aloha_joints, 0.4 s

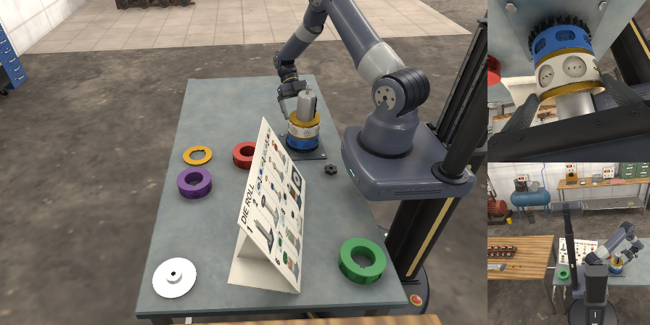R joints 60 64 75 10 90 8, 268 -282 139, -23 72 -65, -95 -30 -1, 106. Torso joints 576. Base. Camera 495 778 815, 0 -76 -65, -100 3 -4
[1.043, 1.112, 1.314, 0.171, 1.563, 0.135, 0.97, 0.576, 0.000, 0.000, 0.000]

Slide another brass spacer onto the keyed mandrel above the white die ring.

[1.049, 1.136, 1.269, 0.171, 1.596, 0.131, 0.99, 0.575, 0.000, 0.000, 0.000]
